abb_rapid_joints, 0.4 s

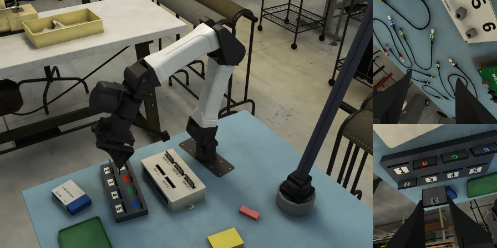R joints -10 -16 125 42 93 7, 332 -352 101, 46 -14 -88, 31 95 1, 42. L joints -12 -16 118 51 80 24, 339 312 137, 48 -7 -87, -47 82 -33, 75. Camera 682 387 817, -50 -63 -60, -78 63 -1
T_ROB_R: MoveAbsJ [-9.9,-16.2,125.0,42.5,93.4,7.3], vmax, fine, tool0;
T_ROB_R: g_MoveTo 42.0;
T_ROB_L: MoveAbsJ [-12.3,-15.8,117.8,50.5,80.0,24.1], vmax, fine, tool0;
T_ROB_L: g_MoveTo 75.0;

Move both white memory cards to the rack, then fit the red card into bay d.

T_ROB_R: MoveAbsJ [-11.6,-9.2,125.2,39.2,93.0,5.9], vmax, fine, tool0;
T_ROB_R: g_MoveTo 32.0;
